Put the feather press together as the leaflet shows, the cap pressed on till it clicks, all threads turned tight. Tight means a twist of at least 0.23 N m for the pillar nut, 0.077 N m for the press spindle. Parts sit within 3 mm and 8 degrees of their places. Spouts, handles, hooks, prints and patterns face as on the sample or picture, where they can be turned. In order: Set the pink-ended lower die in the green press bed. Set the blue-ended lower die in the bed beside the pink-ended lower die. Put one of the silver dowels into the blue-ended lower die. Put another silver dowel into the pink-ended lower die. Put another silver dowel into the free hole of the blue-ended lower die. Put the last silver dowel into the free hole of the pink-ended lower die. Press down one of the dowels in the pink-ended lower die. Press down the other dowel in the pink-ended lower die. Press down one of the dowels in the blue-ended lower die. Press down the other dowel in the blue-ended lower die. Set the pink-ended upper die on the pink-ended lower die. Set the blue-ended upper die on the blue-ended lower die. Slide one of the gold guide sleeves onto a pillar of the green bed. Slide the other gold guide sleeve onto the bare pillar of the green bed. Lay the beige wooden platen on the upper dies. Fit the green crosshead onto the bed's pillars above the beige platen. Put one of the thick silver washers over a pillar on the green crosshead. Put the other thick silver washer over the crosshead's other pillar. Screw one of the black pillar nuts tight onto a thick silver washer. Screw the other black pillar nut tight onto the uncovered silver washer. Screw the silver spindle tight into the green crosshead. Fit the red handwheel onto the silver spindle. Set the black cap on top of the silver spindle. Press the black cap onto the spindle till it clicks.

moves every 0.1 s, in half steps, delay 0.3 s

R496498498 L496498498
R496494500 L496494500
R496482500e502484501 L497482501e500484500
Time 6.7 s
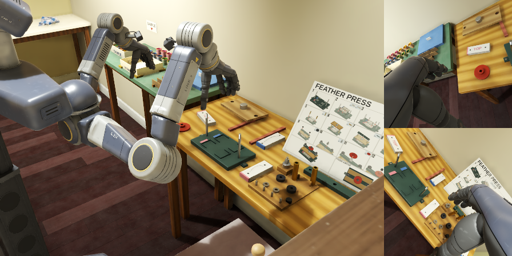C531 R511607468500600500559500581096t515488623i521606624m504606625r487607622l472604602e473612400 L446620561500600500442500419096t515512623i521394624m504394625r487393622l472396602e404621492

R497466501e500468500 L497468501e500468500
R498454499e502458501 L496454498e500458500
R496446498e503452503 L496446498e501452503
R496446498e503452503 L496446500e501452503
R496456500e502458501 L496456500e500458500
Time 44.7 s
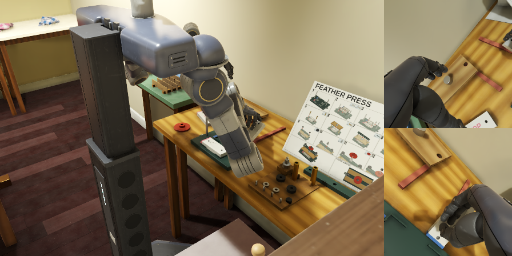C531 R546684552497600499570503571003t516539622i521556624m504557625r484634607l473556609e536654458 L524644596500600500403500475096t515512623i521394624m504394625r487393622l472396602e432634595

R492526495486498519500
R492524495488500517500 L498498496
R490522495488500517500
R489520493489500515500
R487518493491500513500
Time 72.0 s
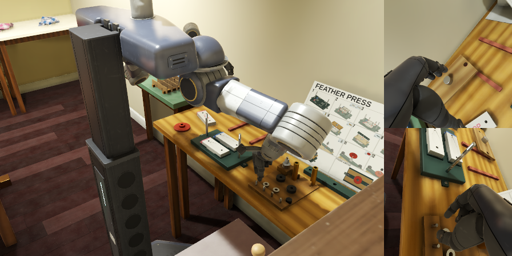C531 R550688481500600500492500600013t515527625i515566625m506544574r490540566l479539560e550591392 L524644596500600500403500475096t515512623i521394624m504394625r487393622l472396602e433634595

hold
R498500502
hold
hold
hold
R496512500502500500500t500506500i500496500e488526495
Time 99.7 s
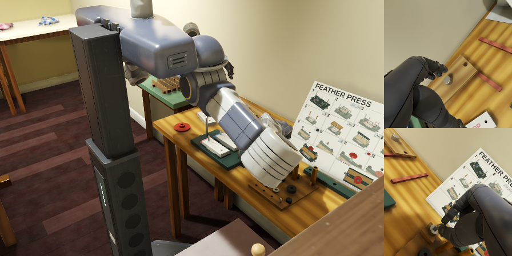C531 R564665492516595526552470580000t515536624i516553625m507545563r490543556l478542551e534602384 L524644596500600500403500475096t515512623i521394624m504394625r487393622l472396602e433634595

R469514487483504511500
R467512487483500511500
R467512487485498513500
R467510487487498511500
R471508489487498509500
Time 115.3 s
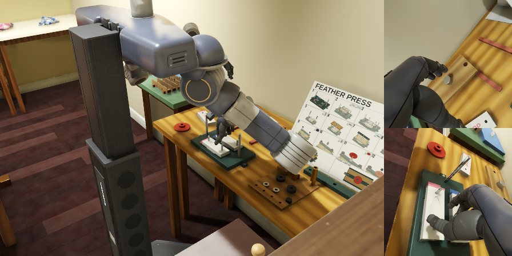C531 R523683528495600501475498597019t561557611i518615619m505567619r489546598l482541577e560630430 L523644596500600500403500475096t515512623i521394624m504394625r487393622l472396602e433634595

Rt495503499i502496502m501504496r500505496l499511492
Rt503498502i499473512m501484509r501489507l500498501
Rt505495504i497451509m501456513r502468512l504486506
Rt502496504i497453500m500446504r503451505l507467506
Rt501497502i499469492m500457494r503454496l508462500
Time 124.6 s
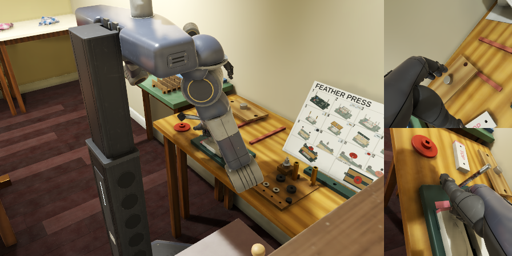C531 R507693541500600501509499600000t565596580i522551574m505551576r488548573l471546564e531656442 L523644596500600500403500475096t515512623i521394624m504394625r487393622l472396602e433634595

R500526496m500500503
R500528496m500500504
R501530494
R501536492
R501540492m499501506
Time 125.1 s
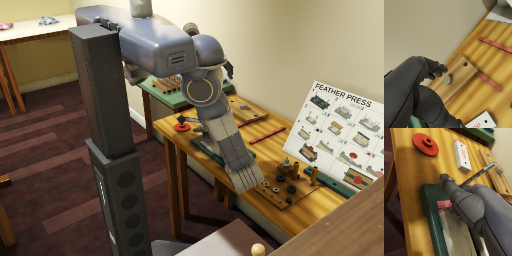C531 R507695542501600502509498600000t565596580i522551574m505551574r488548573l471546564e531656441 L523644596500600500403500475096t515512623i521394624m504394625r487393622l472396602e433634595

R501542492
hold
R499540490m500500509
Rm501500510
Rm501500511
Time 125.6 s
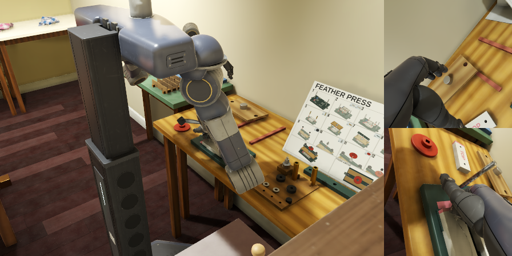C531 R507696542501600505509495599000t565596580i522551574m504552571r488548573l471546564e531656441 L523644595500600500403500475096t515512623i521394624m504394625r487393622l472396602e433634595

Rm500501512
R501536490490498503500m500501513
R505510492488484503500m500501513
R510484499488468501500m500501514
R519480510494448501500m500501513
R524484518498434502500m500501508
R530484525498428502500m500500496e598428553
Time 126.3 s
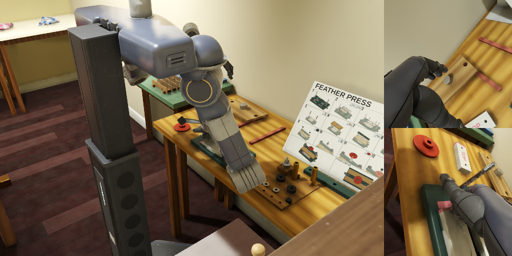C531 R508695542501600502501498600000t565596580i522551574m505550578r488548573l471546564e536654442 L523644595500600500403500475096t515512623i521394624m504394625r487393622l472396602e433634595

R534482529500428502500m500500491
R543482538502438500500m500500491
R550484545502452500500
R541490538502472502500
R528498525502488502500
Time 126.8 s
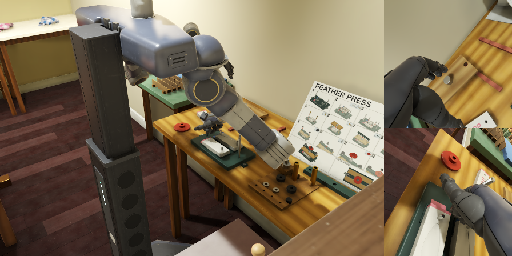C531 R515691547500600499448501586000t565596580i522551574m505552582r488548573l471546564e556640453 L524644596500600500403500475096t515512623i521394624m504394625r487393622l472396602e433634595

R513502509
R504502500
hold
hold
hold
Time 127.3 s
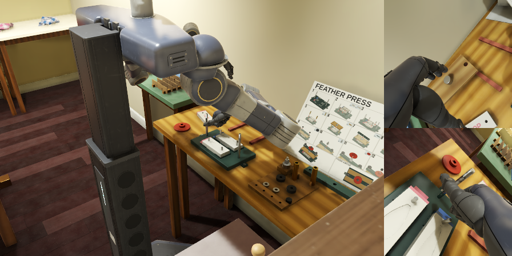C531 R525689556500600500429500571000t565596580i522551574m505552578r488548573l471546564e560633464 L523644596500600500403500475096t515512623i521394624m504394625r487393622l472396602e433634595

hold
hold
R498500496
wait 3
R503504488
R504508478
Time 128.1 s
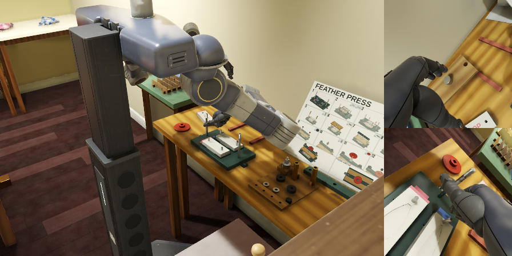C531 R524689556500600500429500571000t565596580i522551574m505552578r488548573l471546564e560633464 L523644596500600500403500475096t515512623i521394624m504394625r487393622l472396602e433634595

R504510480
R501510490
R500510496
R500510498e503496506
R498510498498500500500e501496506
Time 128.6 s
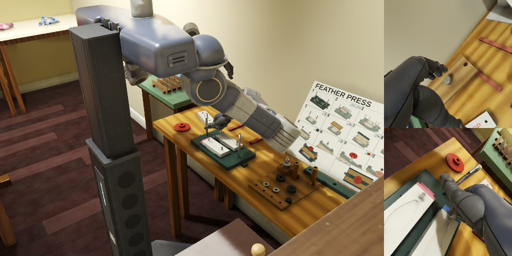C531 R525692552500600500429499571000t565596580i522551574m505552578r488548573l471546564e559635460 L523644596500600500403500475096t515512623i521394624m504394625r487393622l472396602e433634595

R498514498
R498518496
R498522496
R501526494m501500503
R501528494
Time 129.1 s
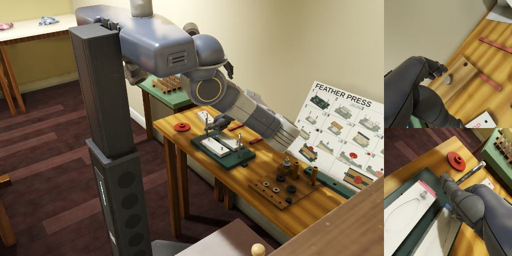C531 R525693553500600501429499571000t565596580i522551574m505551575r488548573l471546564e559634461 L523644596500600500403500475096t515512623i521394624m504394625r487393622l472396602e433634595

R501532494
R501534494m500500505
R503536492m500500507
R503540492m500500509
R503542490m500500510
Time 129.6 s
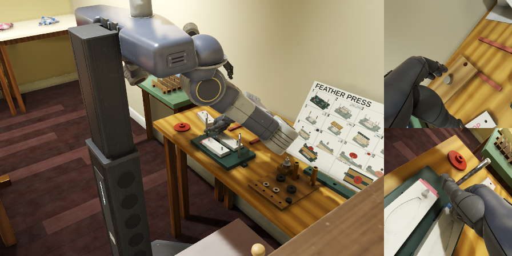C531 R525696553499600502430498571000t565596580i522551574m506551572r488548573l471546564e558636461 L523644596500600500403500475096t515512623i521394624m504394625r487393622l472396602e433634595

R505542490m499501511
hold
Rm499502513
Rm500502514
Rm500502514
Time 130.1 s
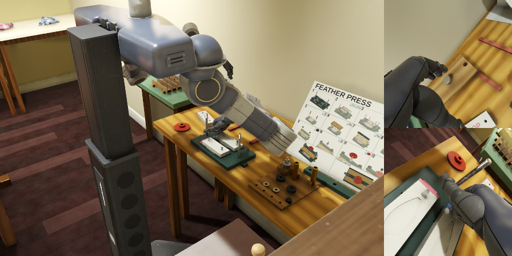C531 R524696554499600504430496571000t565596580i522551574m505550572r488548573l471546564e557637460 L523644595500600500403500475096t515512623i521394624m504394625r487393622l472396602e433634595

R503536488490498497500m500502515
R508510483490494497500
R514484477490488497500m500503514e518480502
R523482468492478497500m500503510e520476498
R528486460496470498500m500501505e517480493
R532488457498466500500m500499496
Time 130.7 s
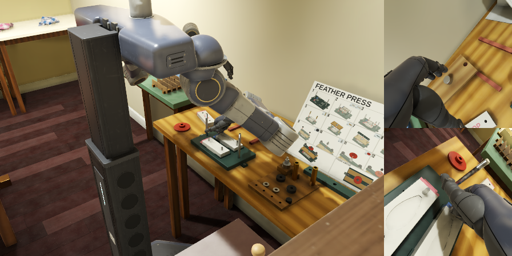C531 R527694551500600502427499568000t565596580i522551574m505552584r488548573l471546564e559635459 L524644596500600500403500475096t515512623i521394624m504394625r487393622l472396602e433634595

R532490457498464500500m500499492
R534490459500464500500m500499492
R534490461500466500500m500499494
R529492464498472500500
R523492470498478500500
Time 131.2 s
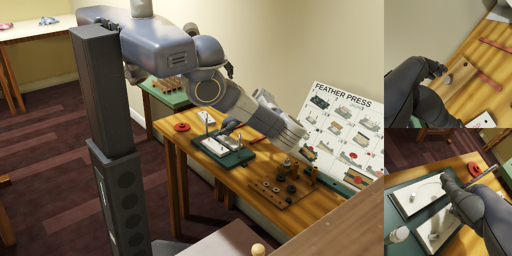C531 R535691541500600501409500542000t565596580i522551574m505552581r488548573l471546564e563631457 L523644596500600500403500475096t515512623i521394624m504394625r487393622l472396602e433634595

R512496481500488500500
R503498492500496500500
Re504492504
R500500500
hold
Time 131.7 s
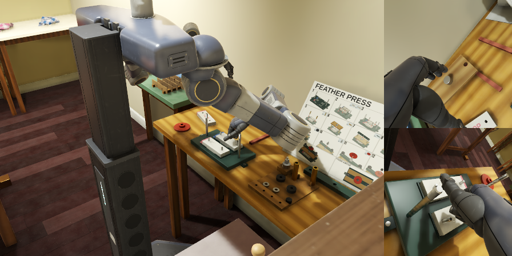C531 R540689535500600500403500526000t565596580i522551574m504551578r488548573l471546564e564629456 L523644596500600500403500475096t515512623i521394624m504394625r487393622l472396602e433634595

hold
R507504491
R511508485
R509512487
R505512492
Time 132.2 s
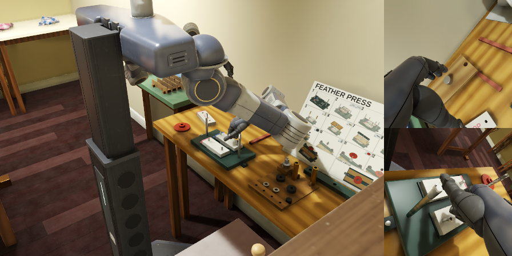C531 R541690534500600500403500526000t565596580i522551574m504551578r488548573l471546564e565628456 L523644596500600500403500475096t515512623i521394624m504394625r487393622l472396602e433634595

R502510496
R498510498
R496510500
R498514498
R498518496
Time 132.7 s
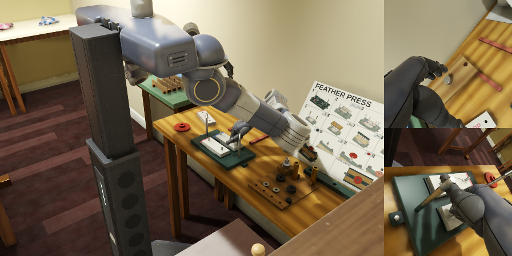C531 R543692533500600500403500526000t565596580i522551574m504551577r488548573l471546564e564629454 L523644596500600500403500475096t515512623i521394624m504394625r487393622l472396602e433634595

R500522496m501500503
R500526496
R500528496
R502530496m500501505
R502532496m500501506
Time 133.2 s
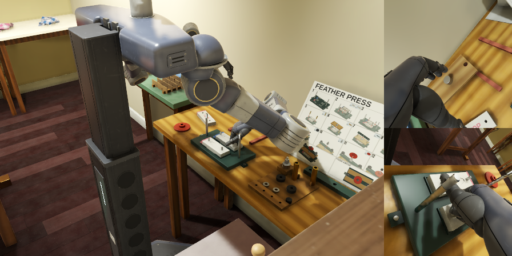C531 R542695533499600501404499526000t565596580i522551574m505551574r488548573l471546564e563631455 L523644596500600500403500475096t515512623i521394624m504394625r487393622l472396602e433634595

R502536496
R502542496
R505542494m500501508
R505542494m500502510
hold
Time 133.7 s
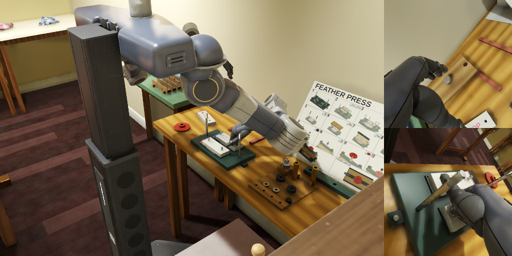C531 R542696533498600503404497526000t565596580i522551574m506551571r488548573l471546564e562632455 L523644595500600500403500475096t515512623i521394624m504394625r487393622l472396602e433634595

Rm499502512
hold
Rm499502513
Rm500502514
Lr500502500
Rm501501515 Li501500500m501500500r500520501l501508504
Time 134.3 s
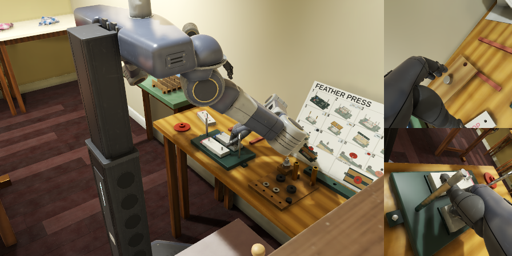C531 R542696534497600504404496526000t565596580i522551574m505552571r488548573l471546564e562632455 L523644595500600500403500475096t515512623i521394624m504394625r487393622l472396602e433634595

Rm501502515 Li502500500r501552487l503537506
Li502500500m502500500r502562457l507561486
Rm499502515 Lr502542447l506553460
Lr502514461l505527456
Rm499503515 Lr501501487l501504474
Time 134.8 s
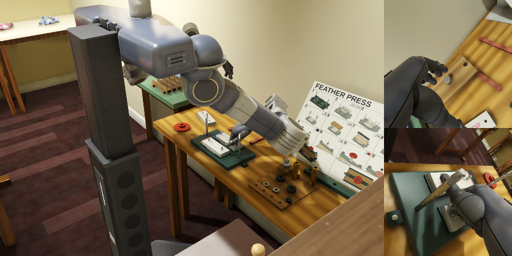C531 R542696534497600504404496526000t565596580i522551574m506551573r488548573l471546564e562632455 L523644595500600500403500475096t515512623i522395624m505394625r488432616l474420609e433634595

Rm500503515 Lr500500498l500500491
R505538490 L500504500t500496501i501507501m500504500r500500497l500499494
R513510493493504493500e508490503 L486520499500498500500t500488501i501515501m500512500l500500496
R525482492492510495500m500503514e515480493 L470540499i500514501m500512500
R551470494494524497500e514482483 L460562502500496500500t500487500i500511500m500512500
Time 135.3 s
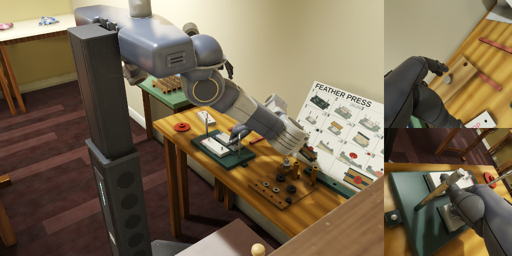C531 R542696534497600504404497527000t565596580i522551574m505550574r488548573l471546564e562632455 L523644595500600500403500475096t515512623i523395624m506394625r490460569l479461563e433634595

R575462495496540498500m500499502e513482471 L453578506500494500500t500489500i500504500m500511500
R588458486498550498500m500497494e510482457 L457588510500492500500t500494500i500504500m500505500
R591454474500556498500m500498490e507484444 L466592519500492500500t500496500i500503500m500505500e463538420
R586452461500558498500e500488432 L475594528502492500500t500491500i500504500m500503500r500500499l500500499e476528434
R581450451500560500500m500500495e493490423 L483592535502492500500t500498500i500501500r500499500l501500500e487522449
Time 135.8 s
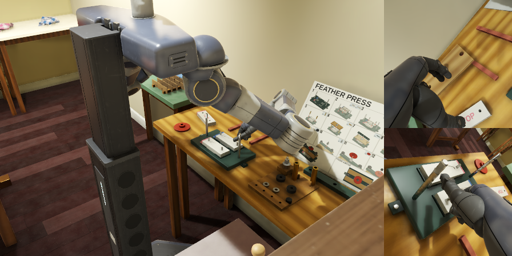C531 R556689533499600500412499548000t565596580i522551574m505552589r488548573l471546564e565628448 L514660597500600500404500471067t515494624i524412626m506412625r490460566l479461560e420647578

R568448438500562500500e484490412 L493582536500494500500t500490500i500505500m500505500r500500499l500500499
R557446429500564500500e474490407 L501568532500496500500t500503500i500499500m501500500r500500501l500500501
R541446419500566500500e462492404 L502548522i500499500m500499500
R528448412500564500500e452494403 L503532510502498500500
R514450407498562500500e442494407 L500516504
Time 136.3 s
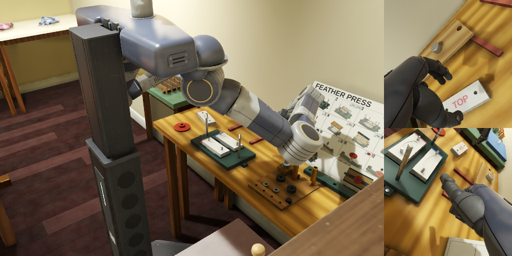C531 R577675520500600500452500588000t565596580i522551574m505551578r488548573l471546564e562625425 L510684606500600500406500465054t515486624i524417626m506417625r490460566l479461559e417652566

R504452406498562500500e433494414 Ll500500499
R490456405500562500500e423494419 L498500500r500500499
R480460404500558500500
R472464411500550502500
R469472423498542502500
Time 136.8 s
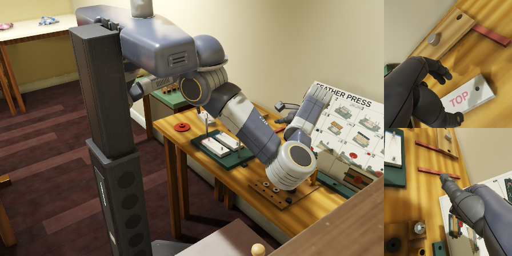C531 R583661496500600500511500599000t565596580i522551574m505551578r488548573l471546564e544623400 L510690608500600500407500464060t515491624i524415626m506415625r490460567l478461560e418652565

R471482443498532502500
R477488462500520500500
R486494481500510500500
R495498493
hold
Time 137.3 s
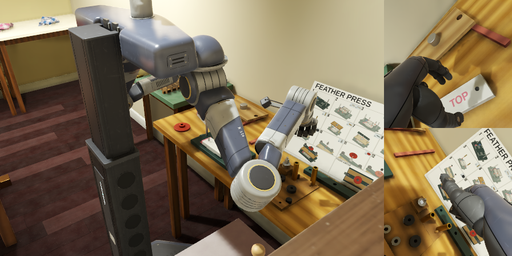C531 R576653475500600501549499587000t565596580i522551574m505551578r488548573l471546564e524624388 L510690608500600500407500464061t515491624i524415626m506415625r490460566l478461559e418652565

hold
hold
hold
L498500498
hold
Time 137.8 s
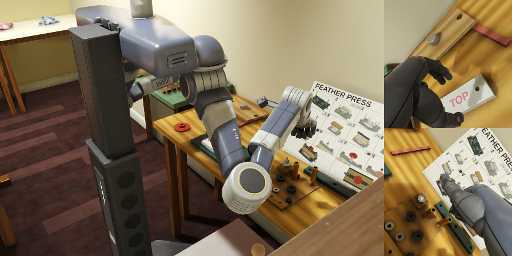C531 R575653474500600500551500586000t565596580i522551574m505551578r488548573l471546564e523624388 L510690608500600500407500464061t515491624i524415626m506415625r490460566l478461559e418652565

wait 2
L498516500t500495500i500504500m500505500
L496530500498500498500
L496534500t500495500i500504500m500505500
L498530500500500500500t500496500i500505500m500505500
L498522500t500496500i500505500m500505500
L498514500t500496500i500505500m500505500
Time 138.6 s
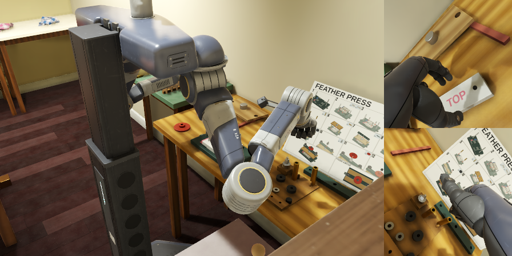C531 R575653474500600500551500586000t565596580i522551574m505551578r488548573l471546564e523624388 L510694608500600500407500464053t515487624i524419626m506420625r490460566l478461559e418653563

L498508500t500496500i500506500m500505500
Lt500501500i500506500m501500500
Lt500496499i500502499m500502499
L498504500t501486498i499504499m500505498r500499498l501499498
Lt502477496i499507498m500509497r500500497
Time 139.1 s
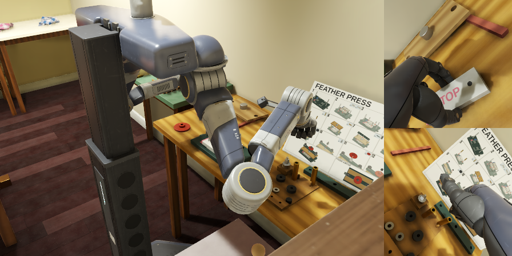C531 R575653474500600500551500586000t565596580i522551574m505551578r488548573l471546564e523624388 L510698608500600500407500464044t515484625i524425626m506425626r490460566l478461559e418654562

Lt502477495i499510498m500510497l501499497
Li499511498m500511497r500500497
Lr500500497l500500498
L498498500t501479496r500500497l500500498
L498476498r500500497l500500498
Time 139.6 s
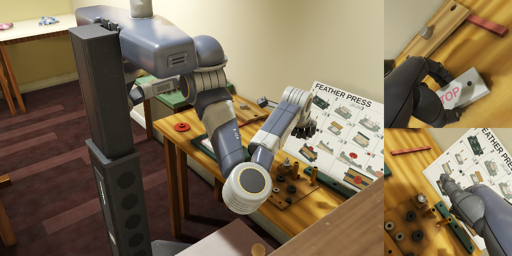C531 R575653474500600500551500586000t565596580i522551574m505551578r488548573l471546564e523624388 L510699608500600500407500464042t516482624i524426625m507426625r490460563l479460556e418654562

L499450492500498500500
R496498500 L500422480500496500500r500499497l500499498
L501404466500494500500
L502400454500494500500e504492518
L503406446500494500500t501478495r499499499l500499498e508492525
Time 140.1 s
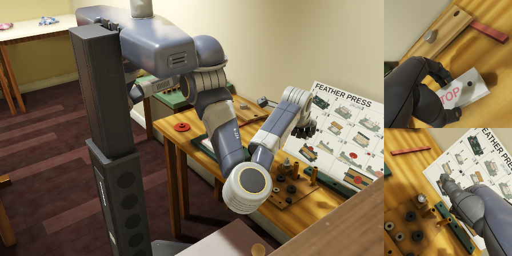C531 R575653474500600500551500586000t565596580i522551574m505551578r488548573l471546564e523624388 L510689606500600500407500462042t515482624i524426625m507426625r491460559l479460553e418654563

L504412438500494500500
L504418430500494500500
L507426422500494500500r500499499
L508436414498494500500
L507452404498494500500
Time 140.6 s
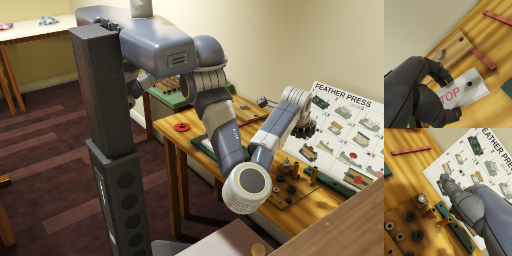C531 R575653474500600500551500586000t565596580i522551574m505551578r488548573l471546564e523624388 L512664591500600500410500457042t515482624i524426625m507426625r490458557l478458551e422652568

L507468398500494500500e558498523
L507490396500492502500e559504509
L507512396498492502500e551510488
L507534400498494500500e531518471
L506554408500494500500e511518465
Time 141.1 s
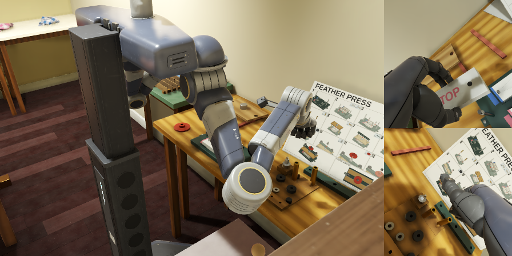C531 R575653474500600500551500586000t565596580i522551574m505551578r488548573l471546564e523624388 L514653565500600500413500451042t515482624i524426625m507426625r490458556l478458551e436652574

L505570420498494500500e494512475
L504580434498494500500e487504491
L502582452
L501578464500496500500
L500562480
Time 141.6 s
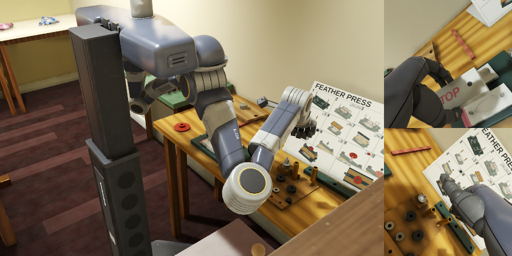C531 R575653474500600500551500586000t565596580i522551574m505551578r488548573l471546564e523624388 L516669541500600500416500445042t515482624i524426625m507426625r490458556l478458551e439656568

L499542492
L496520498
Lt503478495r500499500
hold
hold
